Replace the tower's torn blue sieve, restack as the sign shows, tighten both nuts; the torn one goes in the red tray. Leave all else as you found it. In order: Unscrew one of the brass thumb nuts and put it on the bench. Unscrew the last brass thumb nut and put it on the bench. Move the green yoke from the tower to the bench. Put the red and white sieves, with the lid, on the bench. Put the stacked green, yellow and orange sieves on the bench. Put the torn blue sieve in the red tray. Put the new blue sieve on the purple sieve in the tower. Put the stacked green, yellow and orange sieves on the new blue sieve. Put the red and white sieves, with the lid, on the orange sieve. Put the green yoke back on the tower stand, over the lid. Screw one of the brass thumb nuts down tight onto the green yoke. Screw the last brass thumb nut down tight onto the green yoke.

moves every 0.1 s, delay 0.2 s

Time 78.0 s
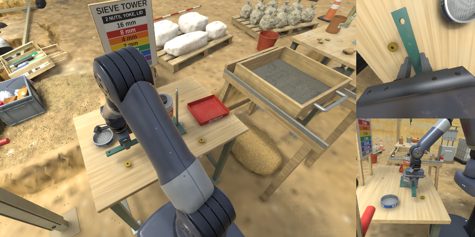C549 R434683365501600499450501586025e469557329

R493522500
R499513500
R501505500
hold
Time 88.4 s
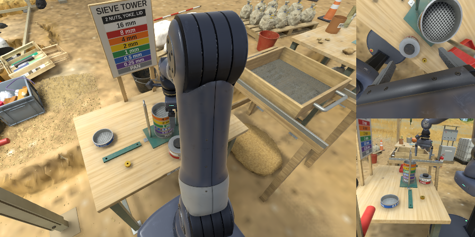C549 R490640382500600500499500600110e507533314

R478517533
R484513525
R492507513
hold
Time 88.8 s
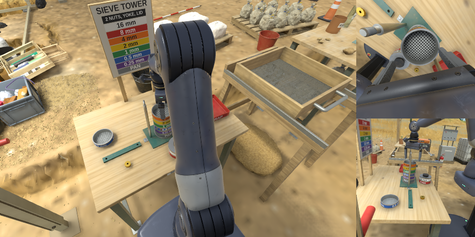C549 R480646396500600500499500600110e501542328

hold
hold
R501511500
R501524500
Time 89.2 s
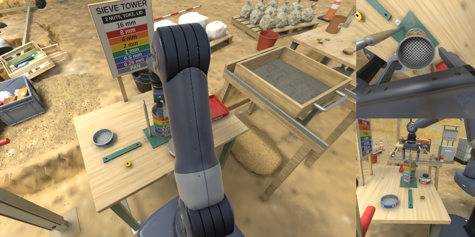C549 R479647397500600500499500600110e500542329

R500530499
R500530499
R501529499
R501526499
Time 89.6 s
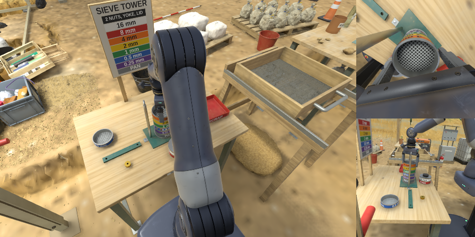C549 R479659397500600500499500600110e499547335

R500520500
R500513500
R501505499
hold
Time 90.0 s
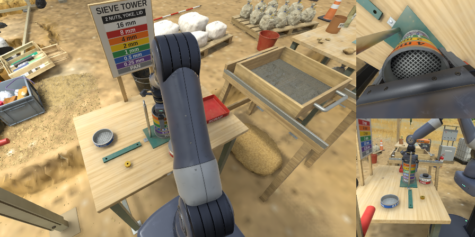C549 R479668397500600500499500600110e498551339

hold
R500499500500500500460
R500500499500500500460
R500500499500500500460
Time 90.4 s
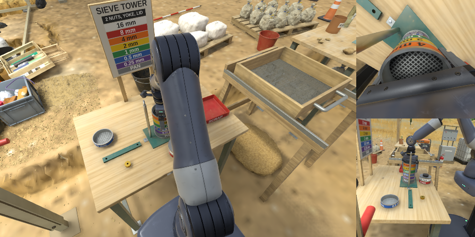C549 R479669397500600500499500600109e498551339

R501500499500500500490
R501500499500500500490
R501500499500500500490
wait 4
R501492499
R502486498
R506484488
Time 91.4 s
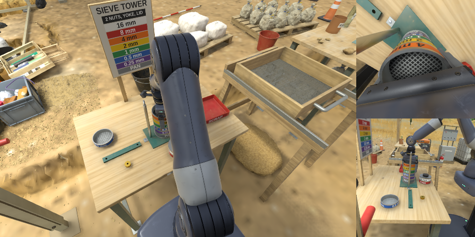C549 R479668397500600500499500600102e498551339

R512486475
R515490463
R512496456
R498498454
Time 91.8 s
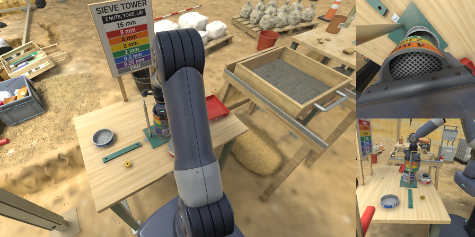C549 R483663390500600500499500600102e501543331

R485499454
R478504456
R477510458
R479521465
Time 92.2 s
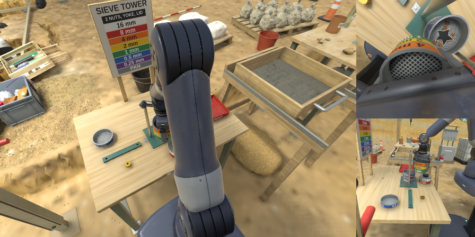C549 R480663370500600501499499600102e499537320

R482532471
R486539476
R490541481
R494537488
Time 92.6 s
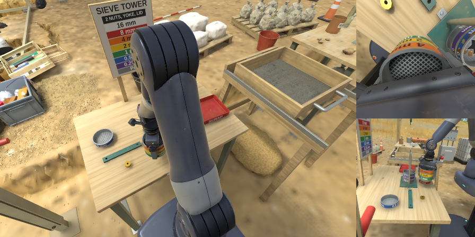C549 R472675355500600500499500600102e489542324

R496530493
R498519497
R500511499
R501504500
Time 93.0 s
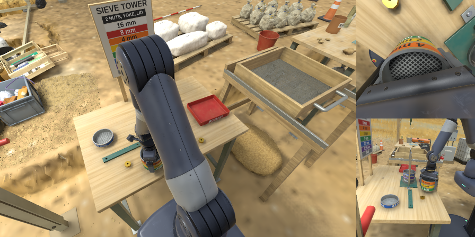C549 R469690350500600500499500600102e481551332

hold
hold
R501502500500500500510
hold
hold
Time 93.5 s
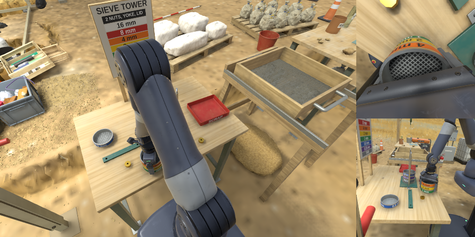C549 R469692351500600500499500600102e481552333

hold
hold
hold
R501483499
R501466500
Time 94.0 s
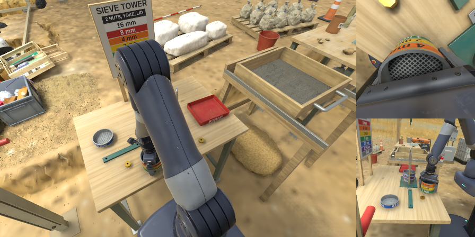C549 R469693351500600500499500600110e481552333

R501455500
R501451500
R500449500
R502451503
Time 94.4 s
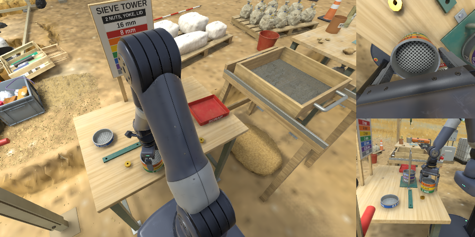C549 R469675351500600500499500600110e489540320

R508463516
R515477531
R518491542
R517501547
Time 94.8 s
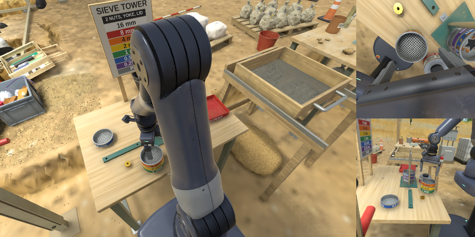C549 R472658358500600500499500600110e498534312

R513509548
R509512549
R506513549
R505513546
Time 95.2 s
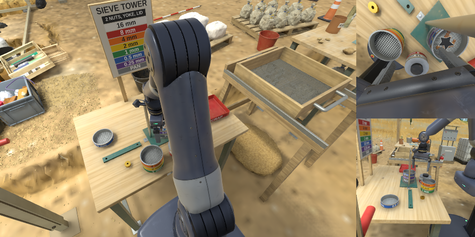C549 R478661379500600500499500600110e498540325

R504512539
R503508529
R501504516
R501501504
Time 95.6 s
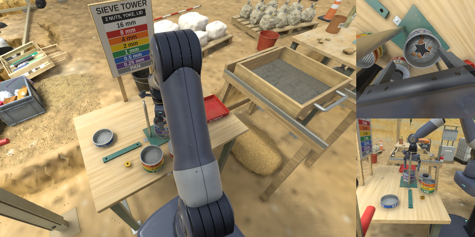C549 R479666396500600500499500600110e498549337

hold
hold
R500511500
R501522500
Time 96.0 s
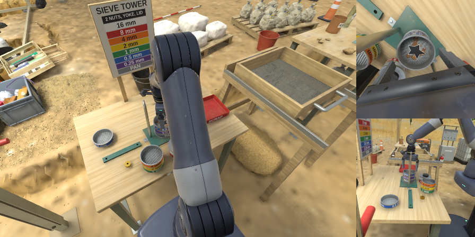C549 R479667397500600500499500600110e498550338

R501521500
R501513499
R500506499
hold
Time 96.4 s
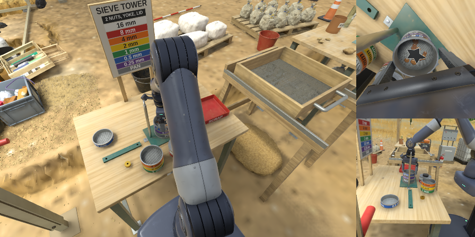C549 R479675398500600500499500600110e497554342

hold
R501499499500500500460
R501500499500500500460
R501500500500500500460
R500499500500500500460
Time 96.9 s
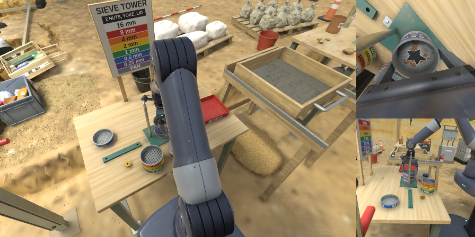C549 R479675397500600500499500600105e497554343

R500499499500500500490
R500499499500500500490
R501499499500500500490
hold
hold
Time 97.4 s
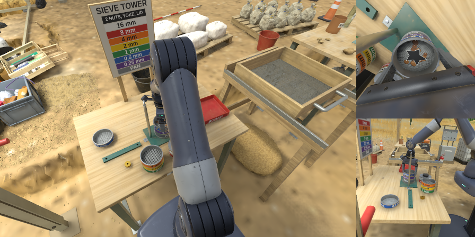C549 R479675397500600500499500600102e497554342

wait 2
R500492500
R501484498
R508481486
R516483473
R527488468
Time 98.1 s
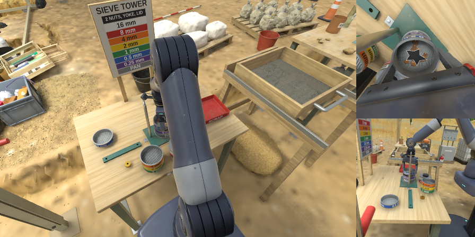C549 R481670395500600500499500600102e498551339

R537493471
R546499486
R550504502
R550507512
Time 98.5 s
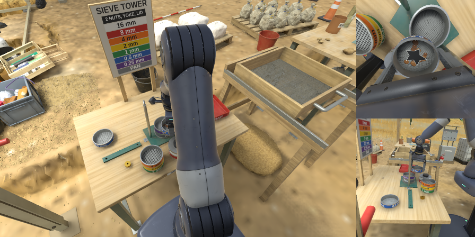C549 R496667385500600500499500600102e506543332

R550508518500500500500
R547508524
R543508529
R536509535
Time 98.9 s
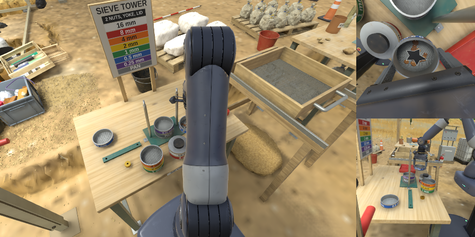C549 R517671393500600500499500600102e517548338

R532509541
R527509545
R524509547
R521508546
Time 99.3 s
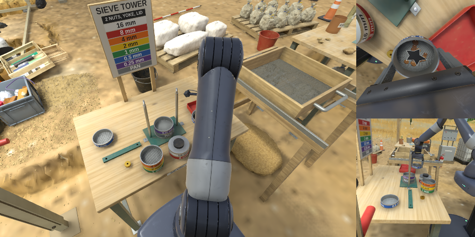C549 R532675410500600499499501600102e525559349

R521508546
R518507539
R514505530
R507501516
